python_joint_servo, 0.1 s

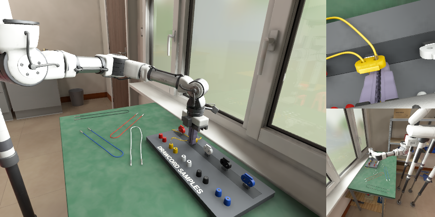R joints -34 84 98 93 -83 -83 -58, 767 -112 48, 0 1 -100, -1 -100 -1, 4. Torso joints 661. Base. Camera 323 -628 452, 47 80 -37, 87 -49 3
arm.servo_j([-0.601, 1.463, 1.709, 1.615, -1.457, -1.446, -1.016])
arm.gripper.move(0.004)
torso.move(0.661)
base.move(0.000, 0.000, 0.000)

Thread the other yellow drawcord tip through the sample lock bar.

arm.servo_j([-0.617, 1.458, 1.715, 1.654, -1.448, -1.445, -1.039])
arm.gripper.move(0.000)
